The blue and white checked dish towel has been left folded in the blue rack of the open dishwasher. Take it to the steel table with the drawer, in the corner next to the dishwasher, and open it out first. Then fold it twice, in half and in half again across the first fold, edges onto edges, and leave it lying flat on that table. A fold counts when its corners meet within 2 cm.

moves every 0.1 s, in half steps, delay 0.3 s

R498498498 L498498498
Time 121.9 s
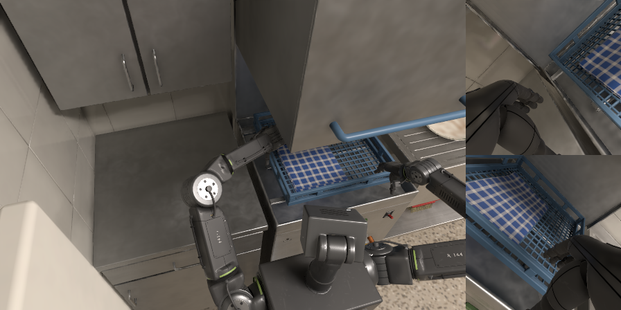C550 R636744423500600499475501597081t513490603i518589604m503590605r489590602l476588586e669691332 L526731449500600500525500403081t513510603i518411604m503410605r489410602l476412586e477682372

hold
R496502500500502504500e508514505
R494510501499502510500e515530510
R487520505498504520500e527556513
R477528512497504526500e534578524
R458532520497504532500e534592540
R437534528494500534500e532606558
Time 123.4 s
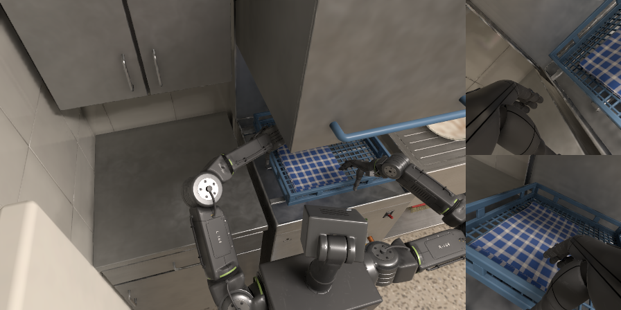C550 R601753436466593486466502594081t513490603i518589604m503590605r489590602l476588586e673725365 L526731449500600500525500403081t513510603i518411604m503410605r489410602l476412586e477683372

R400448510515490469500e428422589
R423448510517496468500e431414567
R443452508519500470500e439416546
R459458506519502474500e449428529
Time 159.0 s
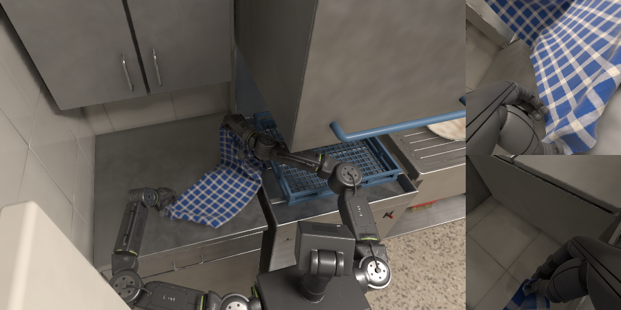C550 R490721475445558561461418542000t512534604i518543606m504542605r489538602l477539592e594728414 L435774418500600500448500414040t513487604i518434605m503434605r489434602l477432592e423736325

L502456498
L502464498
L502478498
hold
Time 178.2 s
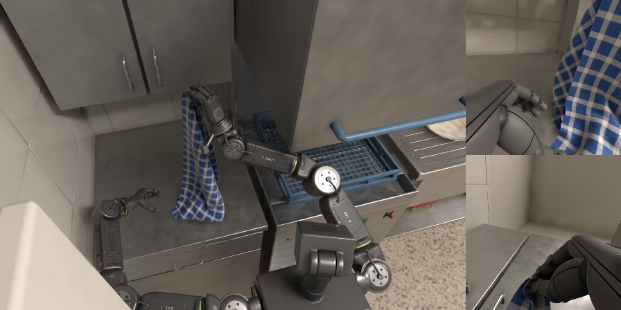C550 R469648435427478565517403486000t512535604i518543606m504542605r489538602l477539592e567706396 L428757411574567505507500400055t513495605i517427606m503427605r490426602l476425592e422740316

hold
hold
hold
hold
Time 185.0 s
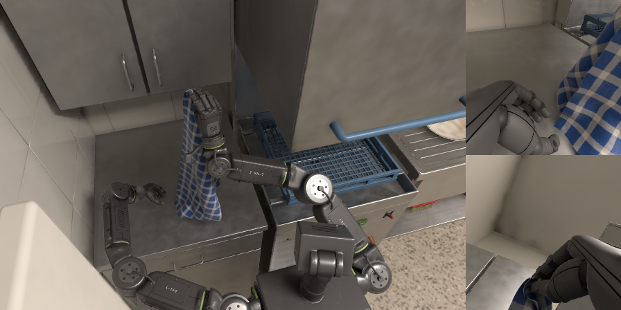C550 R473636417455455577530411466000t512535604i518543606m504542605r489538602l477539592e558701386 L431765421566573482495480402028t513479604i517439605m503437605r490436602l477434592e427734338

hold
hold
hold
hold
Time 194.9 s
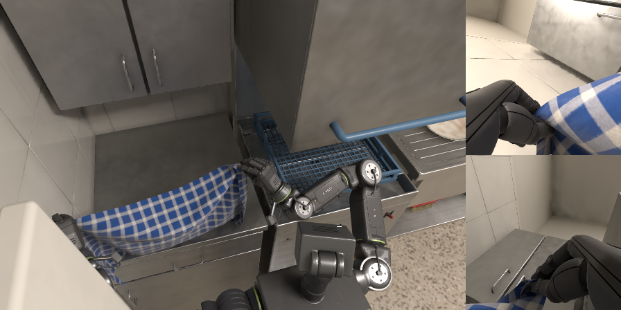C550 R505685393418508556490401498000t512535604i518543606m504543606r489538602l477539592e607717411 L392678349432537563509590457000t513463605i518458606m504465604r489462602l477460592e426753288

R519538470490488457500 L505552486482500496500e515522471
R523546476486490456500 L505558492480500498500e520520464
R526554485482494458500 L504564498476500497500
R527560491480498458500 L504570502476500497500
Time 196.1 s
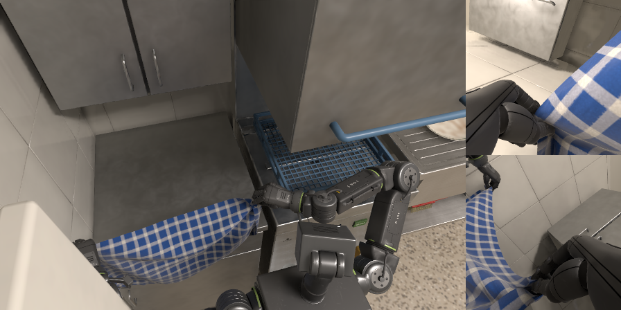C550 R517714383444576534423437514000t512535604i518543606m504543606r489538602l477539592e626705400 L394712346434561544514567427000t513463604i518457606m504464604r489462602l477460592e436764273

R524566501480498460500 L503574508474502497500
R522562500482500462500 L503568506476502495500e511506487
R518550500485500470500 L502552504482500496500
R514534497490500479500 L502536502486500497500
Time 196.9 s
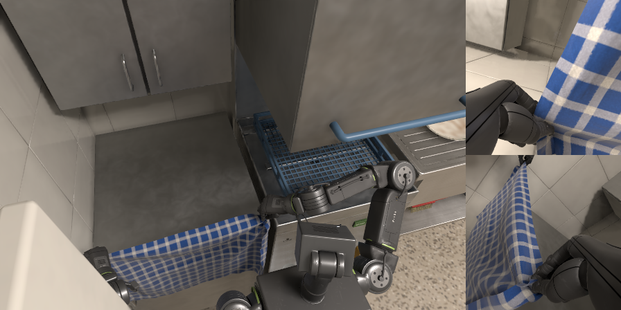C550 R525737383483598513405480523000t512535604i518543606m504543606r489538602l477539592e624706402 L393737348437574526516544412000t513462604i518457606m504463604r489462602l477460592e441765266

hold
hold
hold
hold
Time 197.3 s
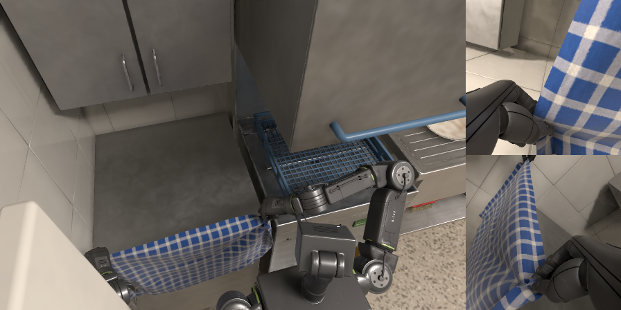C550 R525738383485598513404483523000t512535604i518543606m504543606r489538602l477539592e623706402 L393738348438574524516543411000t513462604i518457606m504463604r489462602l477460592e441765266

hold
hold
hold
hold
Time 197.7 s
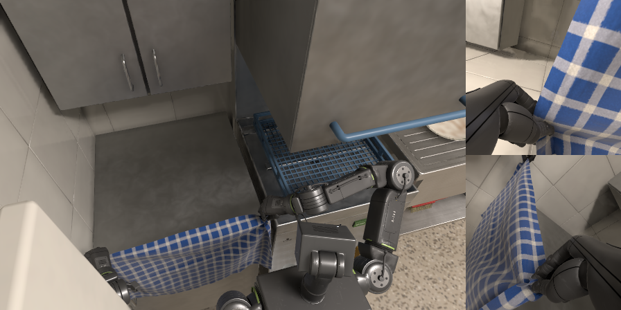C550 R525737383485598513404483523000t512535604i518543606m504543606r489538602l477539592e623706402 L393738348438574525516543411000t513462604i518457606m504463604r489462602l477460592e441765266

hold
hold
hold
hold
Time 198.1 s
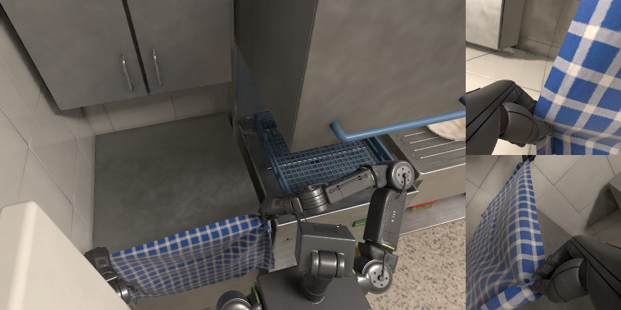C550 R525737383485598513404483523000t512535604i518543606m504543606r489538602l477539592e623706402 L393738348438574525516543411000t513462604i518457606m504463604r489462602l477460592e441765266

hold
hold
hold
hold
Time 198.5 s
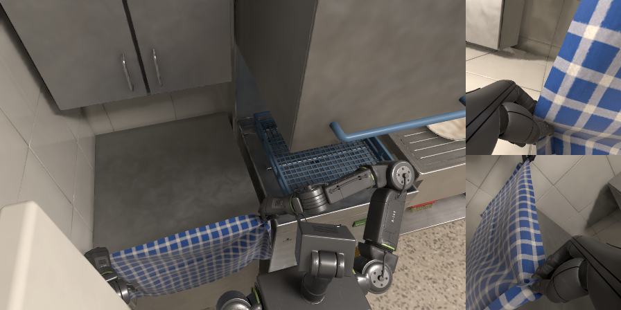C550 R525737383485598513404483523000t512535604i518543606m504543606r489538602l477539592e623706402 L393738348438574525516543411000t513462604i518457606m504463604r489462602l477460592e441765266

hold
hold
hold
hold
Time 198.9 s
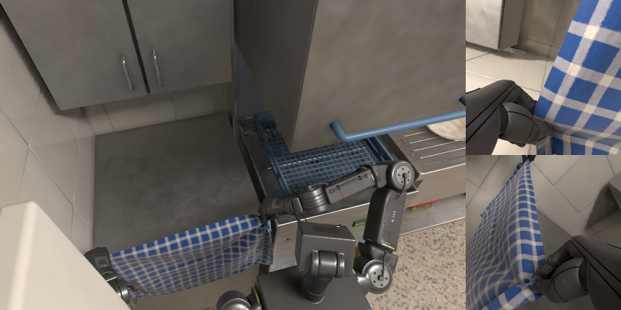C550 R525737383485598513404483523000t512535604i518543606m504543606r489538602l477539592e623706402 L393738348438574525516543411000t513462604i518457606m504463604r489462602l477460592e441765266

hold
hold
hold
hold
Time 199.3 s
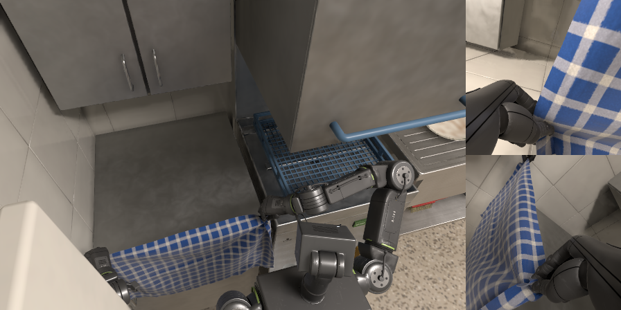C550 R525737383485598513404483523000t512535604i518543606m504543606r489538602l477539592e623706402 L393738348438574525516543411000t513462604i518457606m504463604r489462602l477460592e441765266

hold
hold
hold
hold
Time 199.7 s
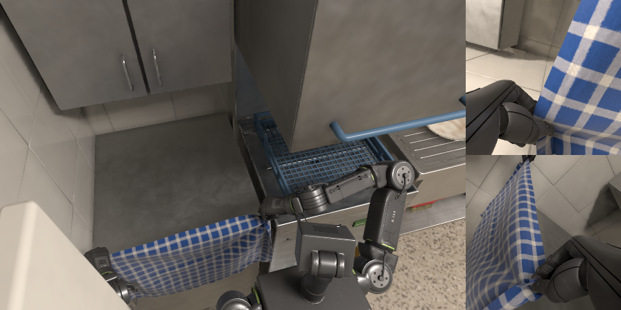C550 R525737383485598513404483523000t512535604i518543606m504543606r489538602l477539592e623706402 L393738348438574525516543411000t513462604i518457606m504463604r489462602l477460592e441765266

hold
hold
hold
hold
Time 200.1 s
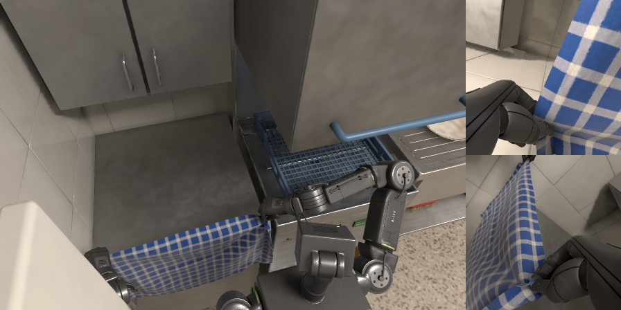C550 R525737383485598513404483523000t512535604i518543606m504543606r489538602l477539592e623706402 L393738348438574525516543411000t513462604i518457606m504463604r489462602l477460592e441765266

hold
R502500500500498504500
R502500502501496508500 L502498500
R503500506502492516500 L502498504
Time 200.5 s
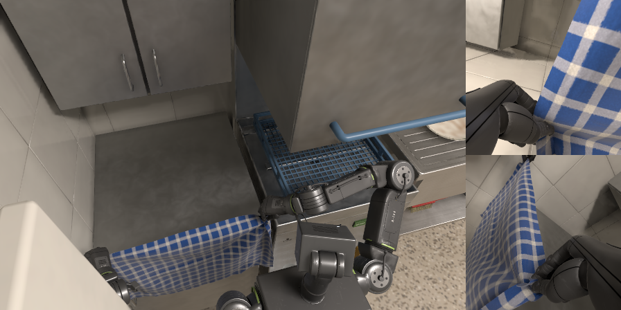C550 R525737383485598513404483523000t512535604i518543606m504543606r489538602l477539592e623706402 L393738348438574525516543411000t513462604i518457606m504463604r489462602l477460592e441765266

R505500509504486523500 L499498508
R505500513505482529500 L499498508
R505500515505482533500e548552505 L499498508
R503500514504480535500e548556503 L499498510500498502500
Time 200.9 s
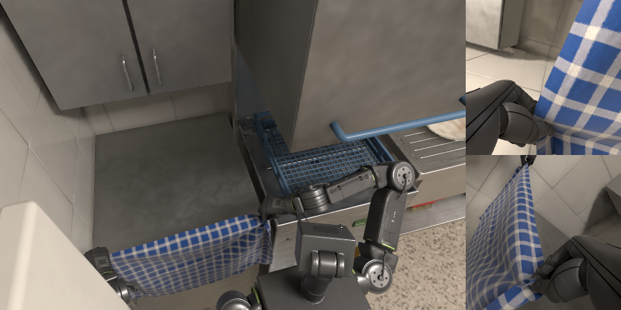C550 R525738383481597513405478521000t512535604i518543606m504543606r489538602l477539592e625708402 L393738348438574525516543411000t513462604i518457606m504463604r489462602l477460592e441765266

R503502514504480535500 L499498510
R503502514504480535500 L499498510
R505502515504480535500 L499498510
R505502515504482535500 L499498508
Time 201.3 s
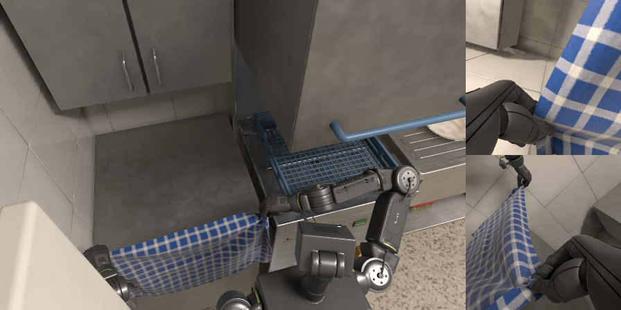C550 R524738386459591512409458508000t512535604i518542606m504543606r489538602l477539592e634720404 L393738350437574524516543411000t513462604i518457606m504463604r489462602l477460592e440764267

R503502514505484531500 L499498508
R503500510503488524500
R501500506502490516500 L500498504498500500500
hold
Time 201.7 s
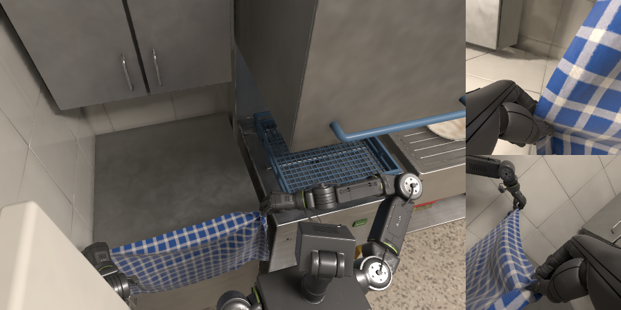C550 R524738388443581509418443498000t512535604i518542605m504543606r489538602l477539592e639728404 L392738352437574524516543411000t513462604i518457606m504463604r489462602l477460592e439763267

hold
R502500498500500502500
hold
hold
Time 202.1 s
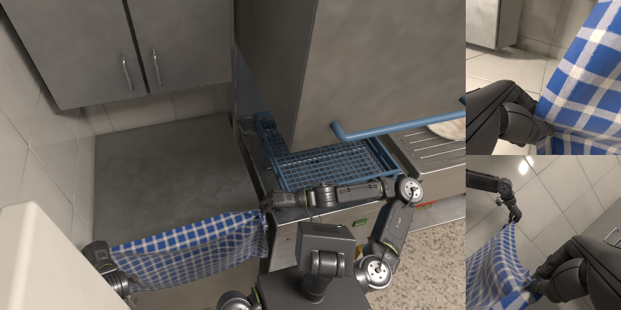C550 R523738390433574506426434492000t512535604i518542605m504543606r489538602l477539592e642734403 L392738353437574523516542411000t513462604i518457606m504463604r489462602l477460592e439762268

hold
hold
hold
R502498500
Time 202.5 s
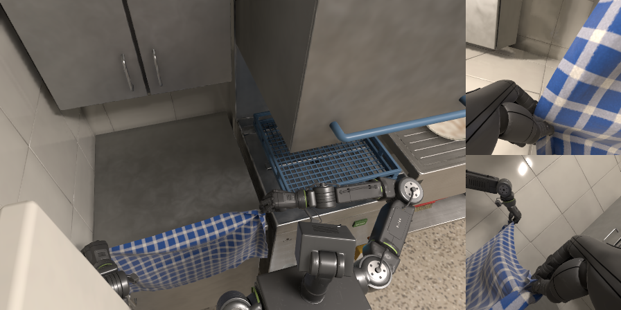C550 R523738390433574506426433492000t512535604i518542605m504543606r489538602l477539592e642734403 L392738353437574523516542411000t513462604i518457606m504463604r489462602l477460592e439762268

R500498500
hold
hold
hold
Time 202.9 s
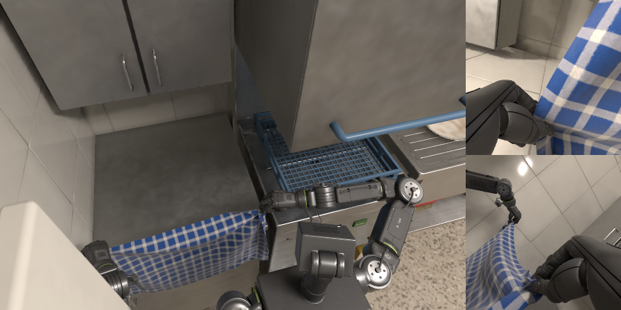C550 R523738390433574506426433492000t512535604i518542605m504543606r489538602l477539592e642734403 L392738353437574523516542411000t513462604i518457606m504463604r489462602l477460592e439762268

hold
hold
hold
hold
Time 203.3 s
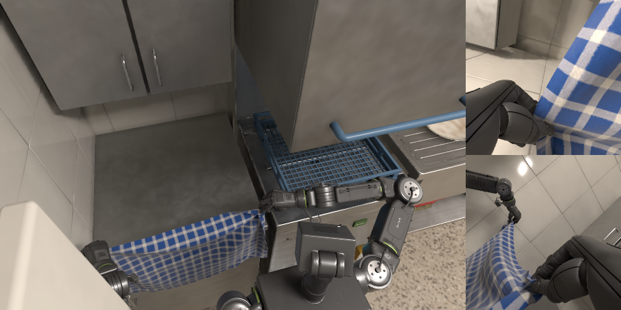C550 R523738390433574506426433492000t512535604i518542605m504543606r489538602l477539592e642734404 L391738353437574523516542411000t513462604i518457606m504463604r489462602l477460592e439762268

hold
hold
hold
hold
hold
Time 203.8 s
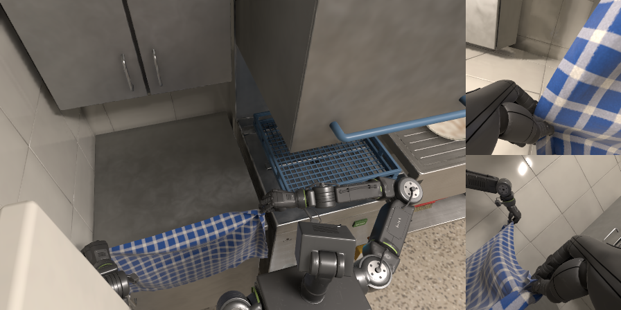C550 R523738390433574506426433492000t512535604i518542605m504543606r489538602l477539592e642734404 L392738353437574523516542411000t513462604i518457606m504463604r489462602l477460592e439762268

hold
R502500498500496498500 L502498498
R502502500499492494500
R502502500495486485500 L502500498
R500502502492480481500 L502502500
R500502502488474477500 L502504500
R498502502489470475500e463512524 L502504500
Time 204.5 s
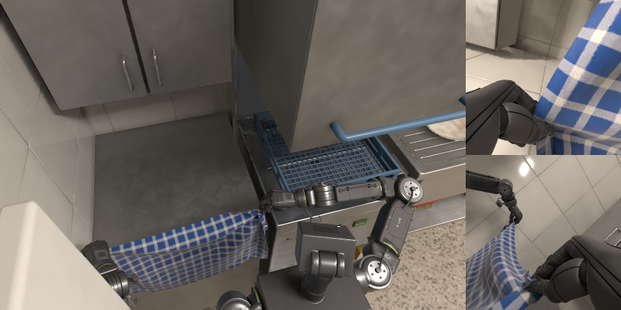C550 R523738390434575505425434491000t512535604i518542605m504543606r489538602l477539592e642733403 L391738353437574523516542411000t513462604i518457606m504463604r489462602l477460592e439762268

R498504500489468473500 L502506500
R498504498489468473500 L502504500502498500500
R498504498489468471500 L502506500
R498504500493470471500 L502504500
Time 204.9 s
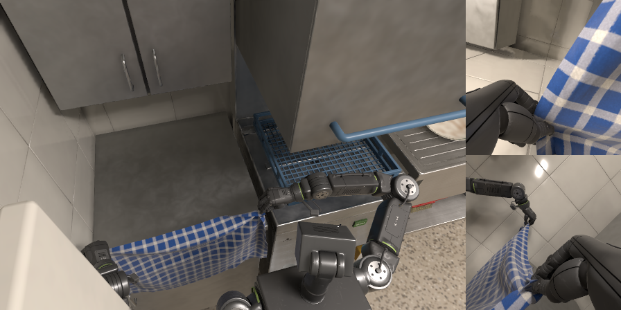C550 R523739391444583492419444484000t512535604i518542605m504543606r489538602l477539592e638733406 L391739353437574523516542411000t513462604i518457606m504463604r489462602l477460592e439762268

R498504498499474468500 L502506500
R498504498506478466500 L502506500
R498504496512480465500 L502506498
R498506498516482465500e445454504 L502506498
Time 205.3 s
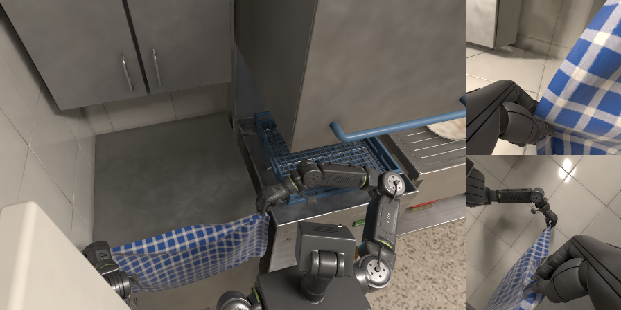C550 R523740390465591476414459469000t512535604i518542605m504543606r489538602l477539592e626734411 L391740354437574523517543411000t513462604i518457606m504463604r489462602l477460592e439763267

R498506498518484466500 L502506500
R498506498515486467500 L504506500
R498504496513488475500 L504504500
R500502498510492483500
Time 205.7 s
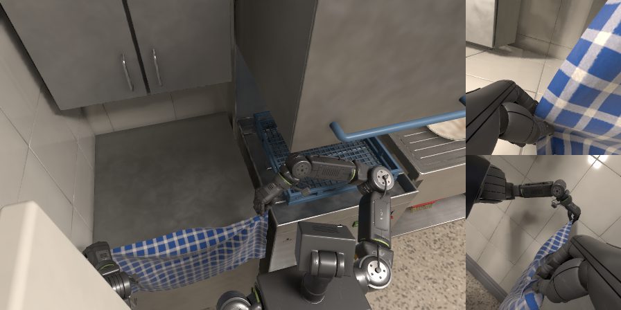C550 R523742390488597479412479456000t512535604i518542605m504543606r489538602l477539592e616727412 L391742354437574523517543411000t513462604i518457606m504463604r489462602l477460592e440763267

R502500498
R502500498502498496500
hold
hold
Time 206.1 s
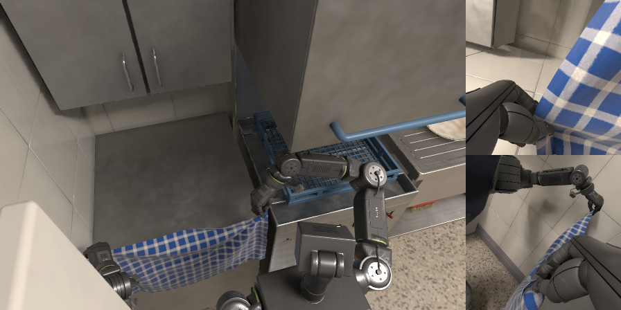C550 R522743390502599485414495450000t512536604i518542605m504544606r489538602l477539592e611723412 L391743354437574523517543411000t513462604i518457606m504463604r489462602l477460592e440764266

hold
L502498498
hold
hold
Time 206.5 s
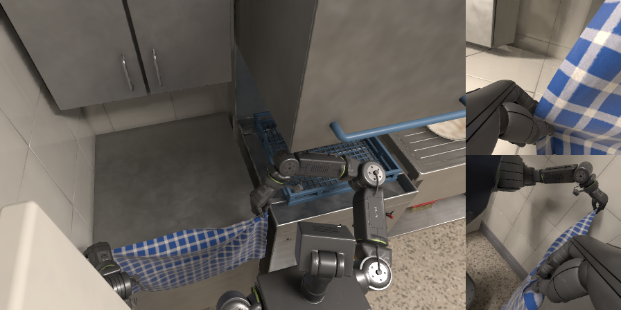C550 R522743390504599486414497449000t512536604i518542605m504544606r489538602l477539592e610722412 L391743354437574523517543411000t513462604i518457606m504463604r489462602l477460592e440764266

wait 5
R502498502504500498500 L502498502
R499500506509500495500 L501500508
R496502516517502490500e485466490 L498502518e488498515
R492504523524504486500e482446482 L495504528498502500500
R488506535528504485500e478436476 L492506539
R487508547530504485500e475438473 L489508551500500500500
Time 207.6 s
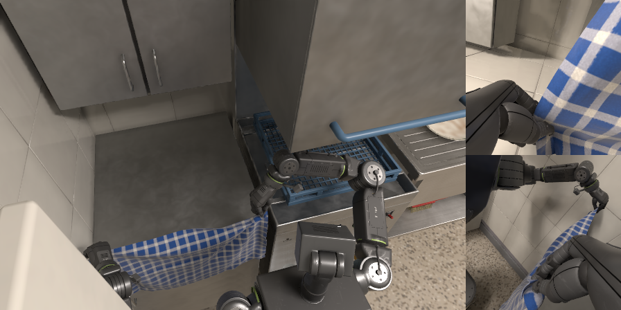C550 R522743391506599489414499449000t512536604i518542605m504544606r489538602l477539592e609720412 L391743355437574523517543411000t513462604i518457606m504463604r489462602l477460592e439763267

R486510561530504487500e473444473 L487510563502500500500
R483512571529504491500e470456479 L486512573504500502500
R480514576529504493500e467474486 L484514579506498503500
R480514578529502495500e467480488 L483514583506498503500
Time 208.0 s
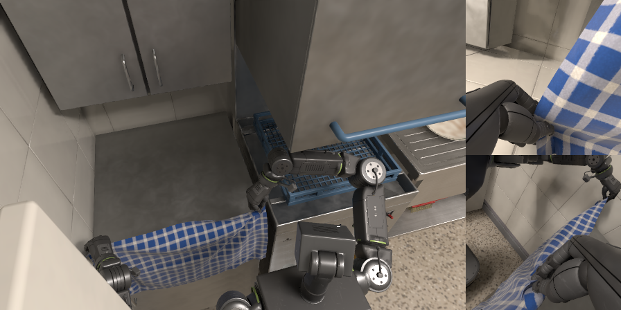C550 R520744397514599502413513452000t512536604i518543606m504544606r489538602l477539592e606712409 L389744361437574523517542411000t513462604i518457606m504463604r489462602l477460592e437762271

R480516576526502497500e465480488 L484514579
R483514569524502497500e467484490 L486512573504500502500
R488510553518502498500e474492495 L488508555504500500500
R492506537514502497500 L494504538504500500500
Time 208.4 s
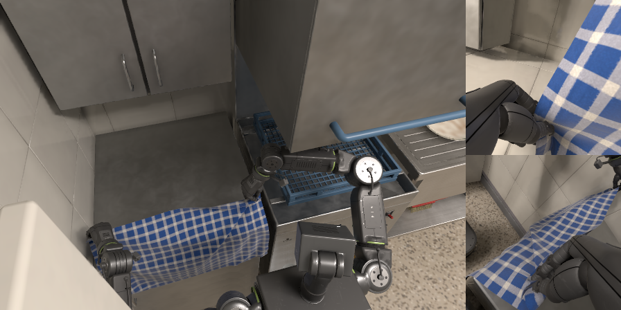C550 R516747412520596520413527458000t512536604i518543606m504544606r489538602l477539592e599705405 L386747377437573525517545412000t513462604i518457606m504463604r489462602l477460592e430755280

L498502518
L501500506
R502498500
hold
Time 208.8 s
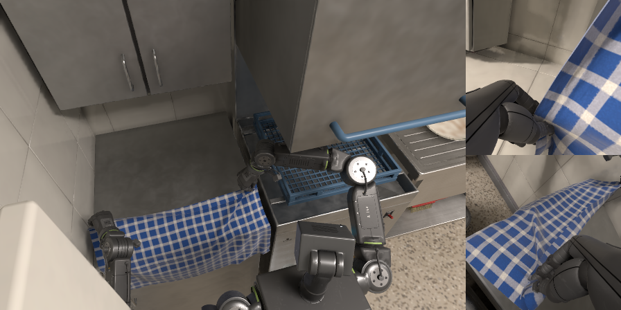C550 R514749422522593530413532462000t512536604i518543606m504544606r489538602l477539592e595704405 L383749387437573526517546413000t513462604i518457606m504463604r489462602l477460592e427752285

hold
hold
hold
hold
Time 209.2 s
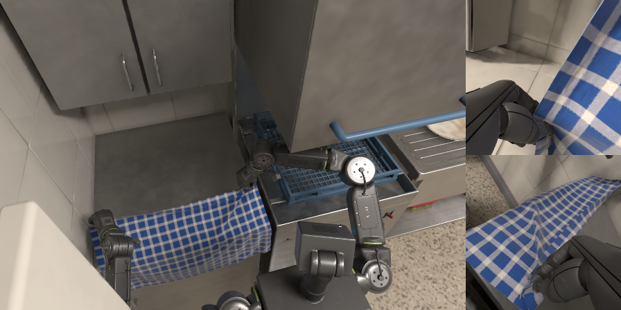C550 R514749423522593530413533462000t512536604i518543606m504544606r489538602l477539592e595704404 L383749387437573526517546413000t513462604i518457606m504463604r489462602l477460592e427752285

hold
hold
hold
hold
